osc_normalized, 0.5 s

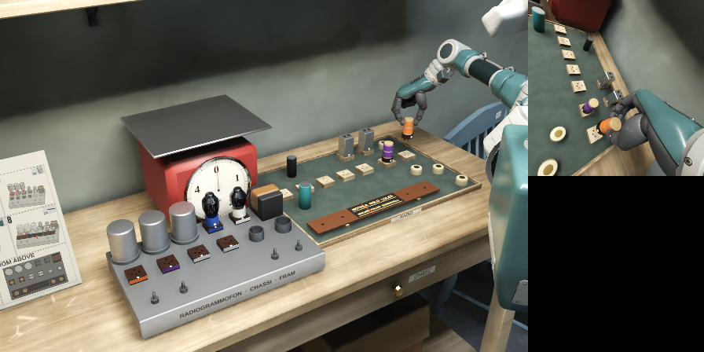R 263 -762 138, -2 -1 -100, 100 -8 -1, 19, tips 15 27 124, 23 61 125, 6 62 125, -10 41 57, -21 41 52. Base. Camera 233 736 779, 26 -83 -49, -96 -28 -3

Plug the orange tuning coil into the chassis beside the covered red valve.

[0.228, 0.684, 0.116, -0.002, -0.014, -0.002, 0.92, 0.001, 0.026, -0.006, -0.002, -0.016, -0.008, -0.005, -0.010, -0.005, 0.002, 0.013, -0.007, 0.000, 0.000, 0.000, 0.000, 0.000, 0.000]
